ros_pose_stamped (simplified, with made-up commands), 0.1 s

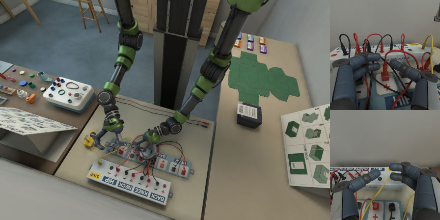R 542 -142 142, 96 5 -27, 7 -100 4, 17, tips 0 -18 130, 12 16 131, -12 17 131. L 507 0 62, 98 -18 -6, -19 -98 -8, 17, tips 0 18 130, 12 -17 130, -12 -16 130. Base. Camera 664 124 810, -52 -10 -85, -28 96 6
right_pose: {position: {x: 0.5418, y: -0.1420, z: 0.1422}, orientation: {x: -0.795, y: -0.037, z: -0.606, w: 0.006}}
right_gripper: {position: 0.0174}
right_thumb: {thumb_x: 0.0000, thumb_y: -0.0179, thumb_z: 0.1299}
right_index: {index_x: 0.0115, index_y: 0.0164, index_z: 0.1306}
right_middle: {middle_x: -0.0115, middle_y: 0.0168, middle_z: 0.1307}
left_pose: {position: {x: 0.5069, y: -0.0002, z: 0.0624}, orientation: {x: 0.721, y: -0.097, z: 0.685, w: 0.036}}
left_gripper: {position: 0.0173}
left_thumb: {thumb_x: 0.0000, thumb_y: 0.0177, thumb_z: 0.1296}
left_index: {index_x: 0.0115, index_y: -0.0169, index_z: 0.1304}
left_middle: {middle_x: -0.0115, middle_y: -0.0164, middle_z: 0.1304}
base: {forward: 0.0000, left: 0.0000, turn_left: 0.000}

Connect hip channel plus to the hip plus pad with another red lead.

right_pose: {position: {x: 0.5419, y: -0.1419, z: 0.1735}, orientation: {x: -0.795, y: -0.037, z: -0.606, w: 0.006}}
right_gripper: {position: 0.0173}
right_thumb: {thumb_x: 0.0000, thumb_y: -0.0177, thumb_z: 0.1298}
right_index: {index_x: 0.0115, index_y: 0.0163, index_z: 0.1307}
left_pose: {position: {x: 0.5069, y: -0.0001, z: 0.0937}, orientation: {x: 0.721, y: -0.098, z: 0.685, w: 0.036}}
left_gripper: {position: 0.0175}
left_thumb: {thumb_x: 0.0000, thumb_y: 0.0180, thumb_z: 0.1294}
left_index: {index_x: 0.0115, index_y: -0.0172, index_z: 0.1309}
left_middle: {middle_x: -0.0115, middle_y: -0.0163, middle_z: 0.1305}
base: {forward: -0.0001, left: 0.0001, turn_left: 0.000}
